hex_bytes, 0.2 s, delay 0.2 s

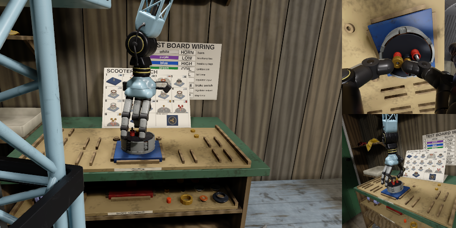R -94 292 852, 0 100 0, -17 0 -99, 12, tips 0 -21 158, 30 95 176, 0 14 160, -30 95 176. Camera 405, 1 28 96, 100 -4 0

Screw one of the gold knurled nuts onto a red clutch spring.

7FC7F48018027EBB39FFF800800800800800800800800800800800800
